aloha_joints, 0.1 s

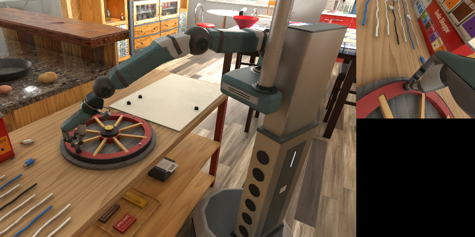R joints -75 78 41 23 0, 246 757 65, 0 1 -100, 26 97 1, 0, tips 14 40 125, 17 50 125, 6 43 71. Torso joints 715. Base. Camera -560 927 617, 69 -53 -49, -58 -81 5
[-1.311, 1.363, 0.723, 0.403, 0.001, 0.00, 0.014, 0.040, 0.125, 0.017, 0.050, 0.125, 0.006, 0.043, 0.071, 0.715, 0.000, 0.000, 0.000]

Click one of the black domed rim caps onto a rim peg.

[-1.309, 1.443, 0.652, 0.402, -0.001, 0.00, 0.016, 0.050, 0.122, 0.018, 0.047, 0.123, 0.006, 0.043, 0.070, 0.714, 0.000, 0.000, 0.000]
